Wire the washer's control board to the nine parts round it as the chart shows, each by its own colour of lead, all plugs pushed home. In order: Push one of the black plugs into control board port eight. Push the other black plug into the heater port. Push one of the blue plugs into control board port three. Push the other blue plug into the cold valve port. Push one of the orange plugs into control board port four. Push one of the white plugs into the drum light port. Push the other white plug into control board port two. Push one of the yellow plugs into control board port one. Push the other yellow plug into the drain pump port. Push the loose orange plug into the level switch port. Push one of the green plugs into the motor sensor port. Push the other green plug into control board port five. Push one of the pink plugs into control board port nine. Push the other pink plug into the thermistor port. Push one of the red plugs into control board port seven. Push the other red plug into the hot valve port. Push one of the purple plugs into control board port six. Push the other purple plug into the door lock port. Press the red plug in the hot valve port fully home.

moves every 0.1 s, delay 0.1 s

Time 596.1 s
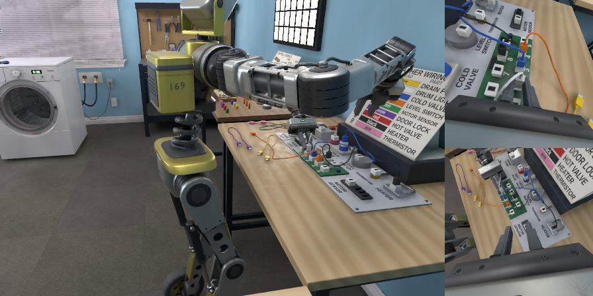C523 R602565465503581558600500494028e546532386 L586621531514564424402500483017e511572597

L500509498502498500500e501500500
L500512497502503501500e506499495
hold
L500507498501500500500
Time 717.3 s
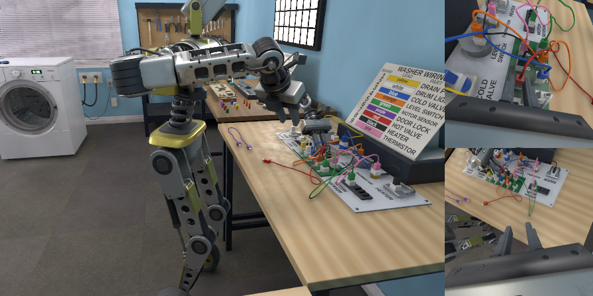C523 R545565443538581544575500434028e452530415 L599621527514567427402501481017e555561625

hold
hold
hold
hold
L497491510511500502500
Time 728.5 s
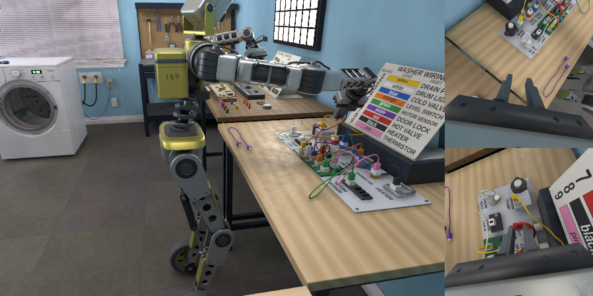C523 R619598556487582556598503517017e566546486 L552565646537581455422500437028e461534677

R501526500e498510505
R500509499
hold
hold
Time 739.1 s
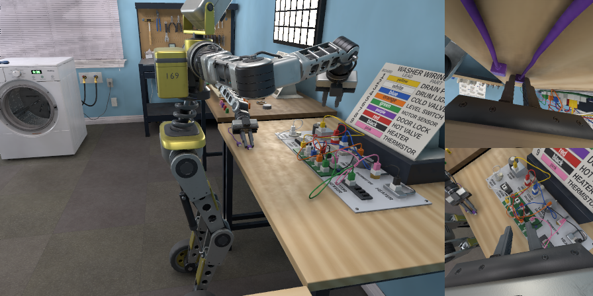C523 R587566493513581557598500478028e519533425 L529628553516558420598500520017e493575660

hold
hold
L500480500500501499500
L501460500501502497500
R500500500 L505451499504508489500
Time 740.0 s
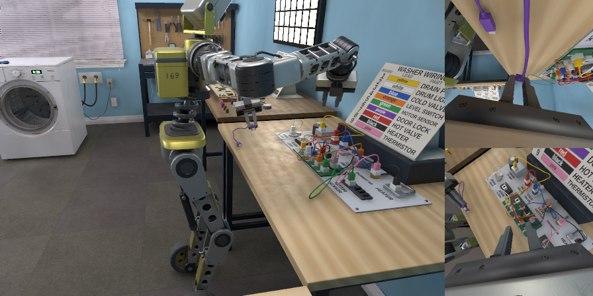C523 R587566493513581557598500478028e519533425 L533604553516561422596472497017e500564663

L532481495510526470500e531474488
L535486494510526470500e529476486
L538489494510527470500e526481484
L540492493510528471500
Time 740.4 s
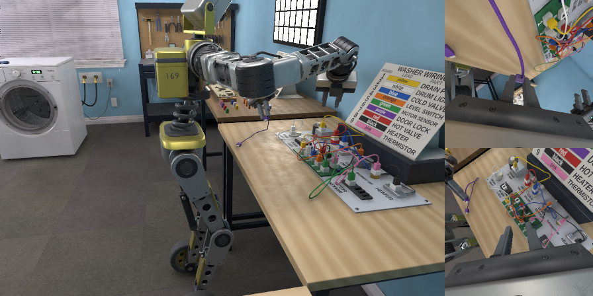C523 R587566493513581557598500478028e519533425 L546595550515566426565438457017e514553659

L541494493510528472500
L541496494510528472500
L541498494509529472500
L542500493509530473500
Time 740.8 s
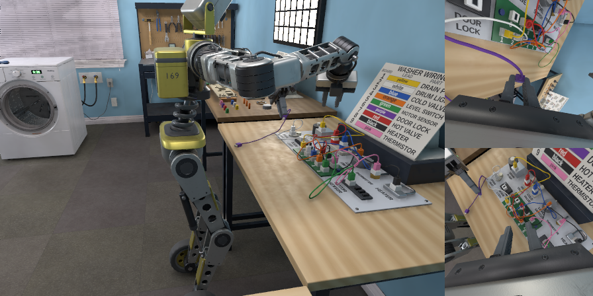C523 R587566493513581557598500478028e519533425 L564592548513571431511430429017e524548650

L542502493510530473500
L540503493509530473500
L538505494509531474500
L537508495510532474500
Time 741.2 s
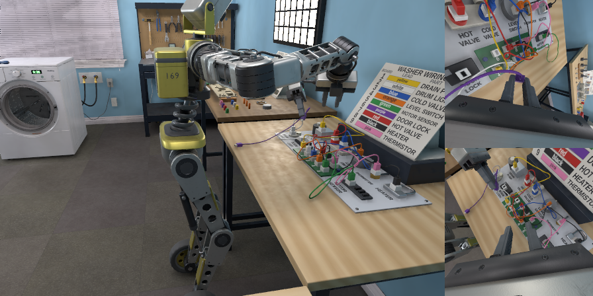C523 R587566493513581557598500478028e519533425 L582592545512576436452448429017e532549637

L534511495510532474500e513501467
L529517495509533475500e510503468
L523524497509532477500e507507470
L515533498506522484500e502513477
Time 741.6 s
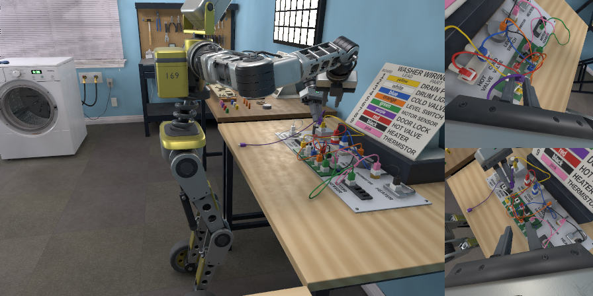C523 R587566493513581557598500478028e519533425 L597597542511580441410483460017e538550623

L507538499503512491500
L498533499502505496500
L492525497
L489517495
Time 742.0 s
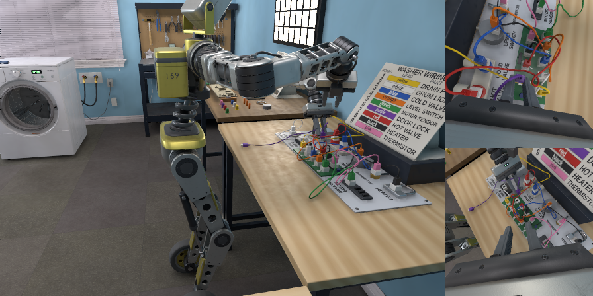C523 R587566493513581557598500478028e519533425 L601612541510582444402499481017e538557615

L489513495
L493507498
hold
hold
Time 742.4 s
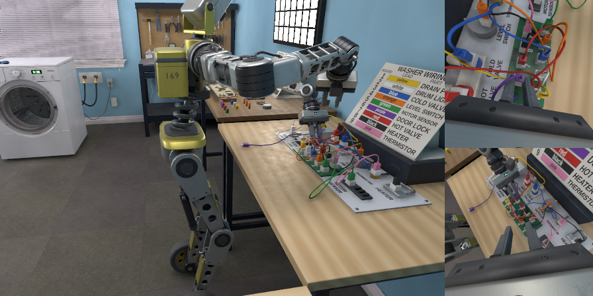C523 R587566493513581557598500478028e519533425 L597618540511582444402500481017e536560616

hold
L499489505
L497477511
L497471516
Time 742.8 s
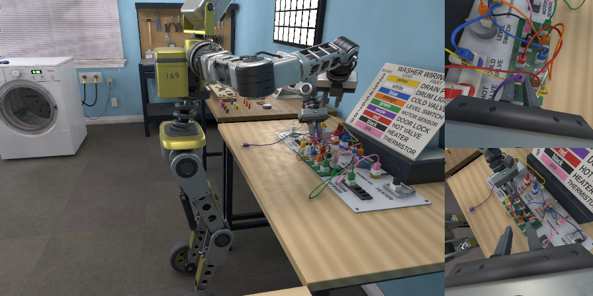C523 R587566493513581557598500478028e519533425 L596614541511582444402500480017e536559618

L498473517e499485520
L500483512e499489513
Le500495504
hold
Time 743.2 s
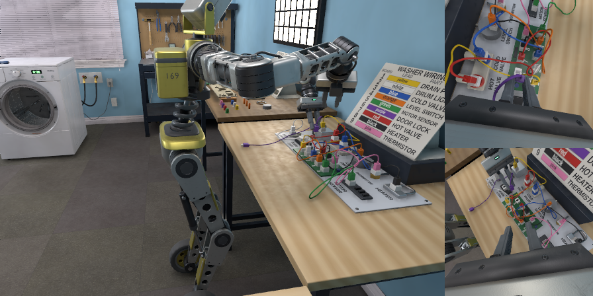C523 R587566493513581557598500478028e519533425 L595605547511582444402500481017e536553626

hold
hold
hold
L498507505
L497515509499500499500
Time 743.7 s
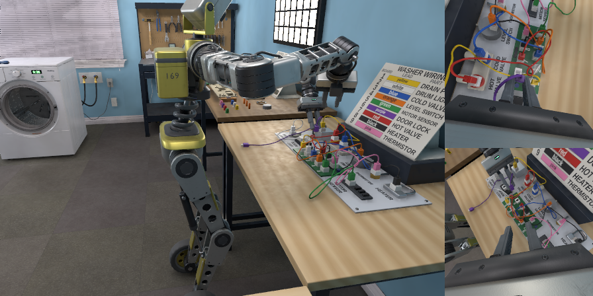C523 R587566493513581557598500478028e519533425 L595606547511582444402500481017e536553626

L498523507
L499527502500500500500
L500522496
L501513491
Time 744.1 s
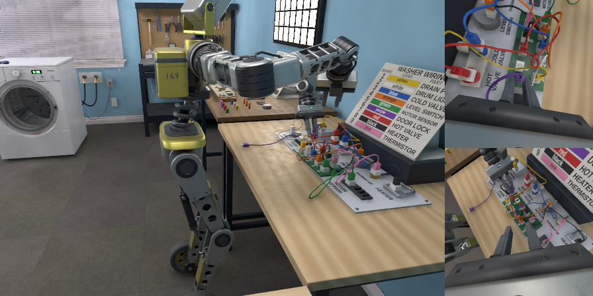C523 R587566493513581557598500478028e519533425 L595616549511582444402500481017e534558627

L502506486
L503503483
L504500482
L504499484
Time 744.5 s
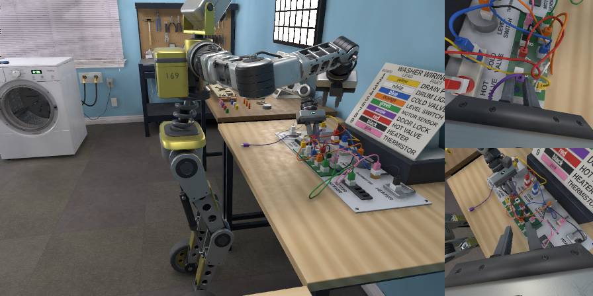C523 R587566493513581557598500478028e519533425 L596618543511582444402500481017e535561621

L502499490
hold
hold
hold
L500501500
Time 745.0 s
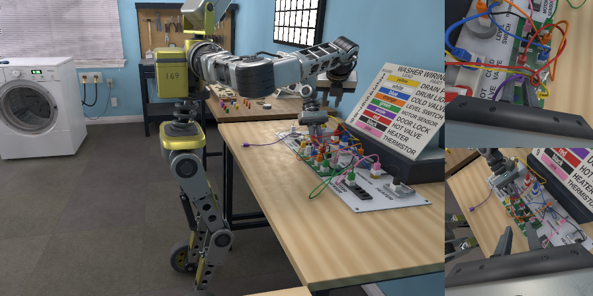C523 R587566493513581557598500478028e519533425 L596618539511582444402500481017e536560616

L501503500
L501505500
L500506500
L500507499
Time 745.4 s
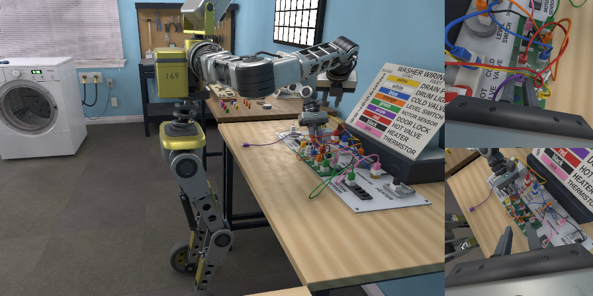C523 R587566493513581557598500478028e519533425 L597619540511582444402500481017e536561616

L500509498501500500500
L500513497502500501500
L500517496503500501500
L500518496
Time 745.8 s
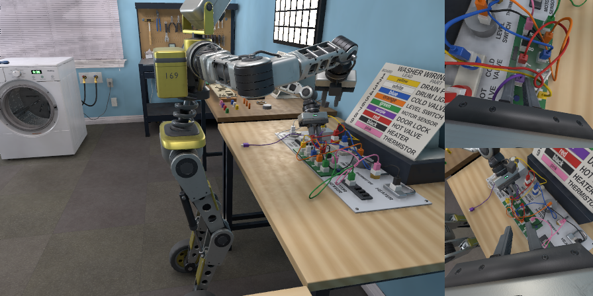C523 R587566494513581557598499478028e519533425 L597620539511582444402500481017e536561615

L500514497
L500505499499500500500
L500500500498500500500e500498505
L500499500
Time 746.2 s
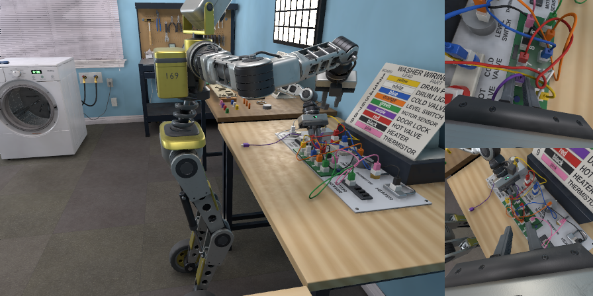C523 R587566493513581557598500478028e519533425 L597621539511582444402500481017e536562614

hold
hold
hold
L500499500500500500511
hold
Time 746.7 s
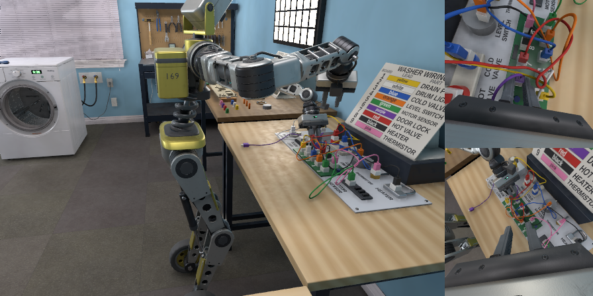C523 R587566493513581557598500478028e519533425 L597621539511582444402500481017e536561615

hold
hold
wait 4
L500501500
hold
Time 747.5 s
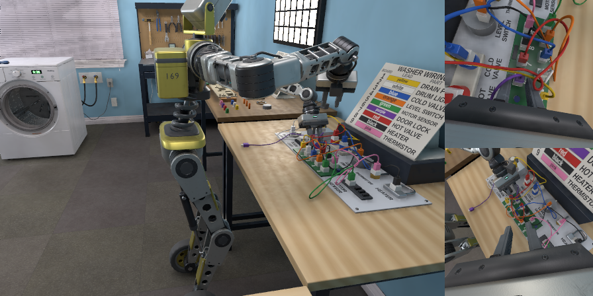C523 R587566493513581557598500478028e519533425 L597621539511582444402500481028e536561615

hold
hold
L499489508507500501500
L497478515513500502500
L497476516516500503500
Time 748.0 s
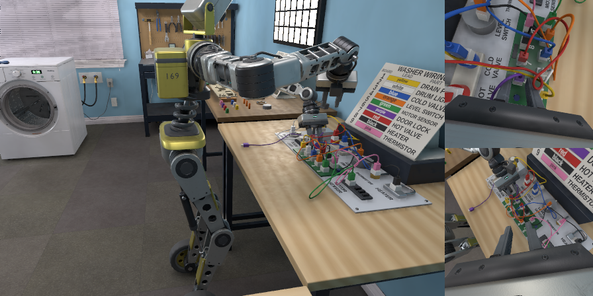C523 R587566493513581557598500478028e519533425 L596620541510584447402500481028e537559616

L497478513515499504500
L496466508510496508500
L492454504505491513500
L483457504504484520500
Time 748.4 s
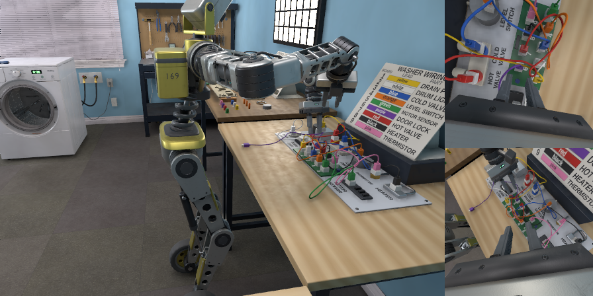C523 R587566493513581557598500478028e519533425 L595607546505594465403497478028e540548615

L473468506506479525500e502480496
L464479508508478527500e500485502
L457487510509478527500
L453493512511478526500
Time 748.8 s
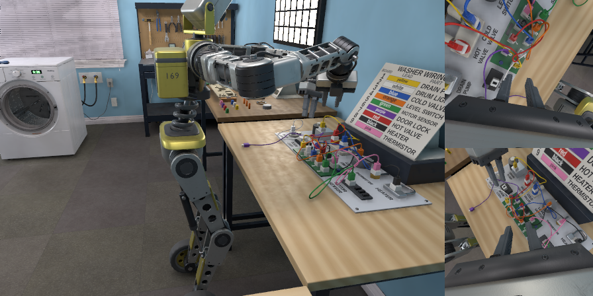C523 R587566493513581557598500478028e519533425 L584592549482594471419469450028e541539614

L451496513513478525500
L450500513514479525500
L449502512515480524500e496504516
L450505512517481524500e496503514
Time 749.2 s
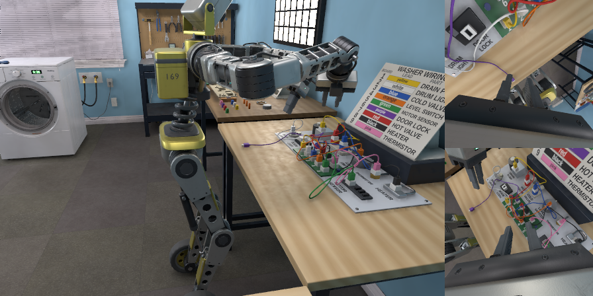C523 R587566493513581557598500478028e519534425 L563590554456587478455457421028e540540621

L451509512519482524500
L454515511520483523500
L459521510521484523500
L468532507521486521500
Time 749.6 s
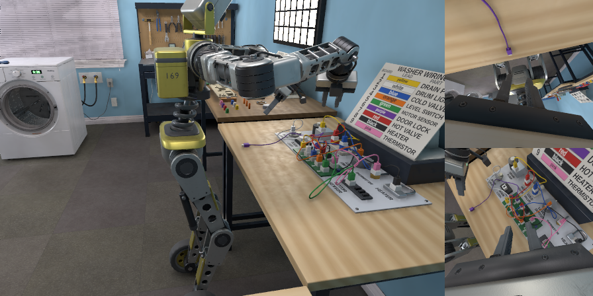C523 R587566493513581557598500478028e519533425 L542594559433573485493473404028e538543626

L478542505519489517500
L487546502511493510500e498526487
L495543501
L499526501500500500500
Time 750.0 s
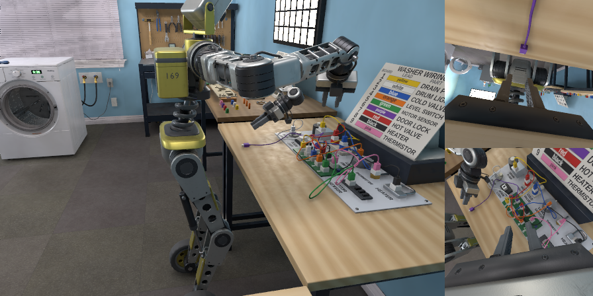C523 R587566493513581557598500478028e519533425 L531611561419558489513499401028e537554623

hold
hold
hold
hold
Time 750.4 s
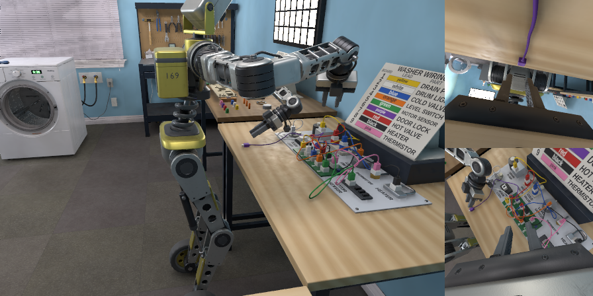C523 R587566493513581557598500478028e519533425 L531617562419557489513500401028e536558621

hold
hold
L500499499
hold
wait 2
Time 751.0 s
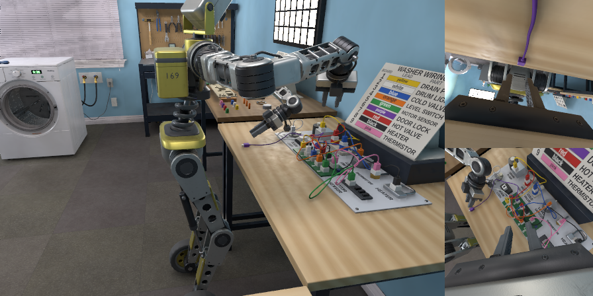C523 R587566493513581557598500478028e519533425 L531617561419558489513499401028e536557621

L494512499500499500500
L487523498500498500500
L486524498
L490520498
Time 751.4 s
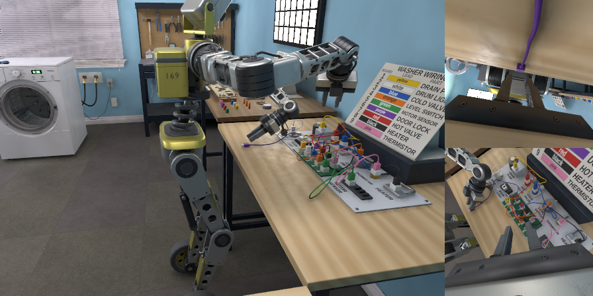C523 R587566493513581557598500478028e519533425 L528623561419557487515499401028e535560621

L494514499
L498507500
hold
L500501500
